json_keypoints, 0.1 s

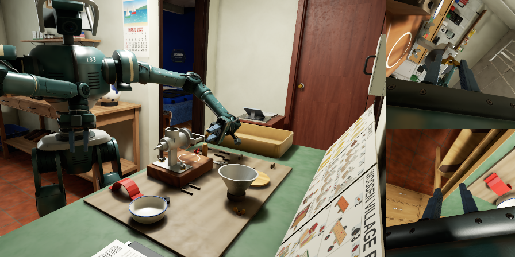R 259 -27 126, 34 -12 -93, 33 94 0, 33. L 397 431 152, 38 -92 0, 33 13 94, 33. Base. Camera 1195 -142 450, -82 51 -27, 53 85 3
{"right": {"points": [217.6, -13.0, 237.9, 249.9, -52.3, 126.0, 267.3, -2.3, 126.0]}, "left": {"points": [350.9, 541.5, 152.1, 405.4, 434.1, 176.6, 388.1, 427.1, 127.0]}, "base": [0.0, 0.0, 0.000]}

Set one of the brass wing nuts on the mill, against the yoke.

{"right": {"points": [217.7, -13.0, 237.9, 250.0, -52.4, 126.0, 267.3, -2.4, 126.0]}, "left": {"points": [354.4, 533.3, 149.6, 407.8, 425.5, 172.0, 392.7, 419.2, 127.4]}, "base": [-0.1, 0.2, 0.000]}
